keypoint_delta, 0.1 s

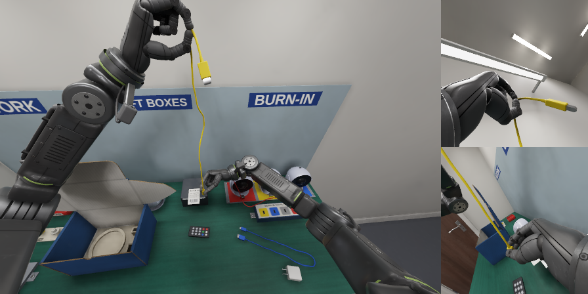R -59 470 324, -55 34 -76, -81 0 59, 2, tips 13 31 104, 20 46 105, 6 45 105, -8 35 47, -18 35 43. L -43 2 301, 90 -1 43, -5 99 12, 0, tips 15 -33 91, 16 -44 92, 6 -38 54, -9 -35 48, -18 -34 44. Base. Camera 1460, 0 63 78, 100 -1 0

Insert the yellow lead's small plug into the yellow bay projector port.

R506500499495499503502498497t502515494i498492496m499492496r500500500l500500500 L509498498499506500500497499t501495497i501504498m500500500r500500500l500500501 B499498500
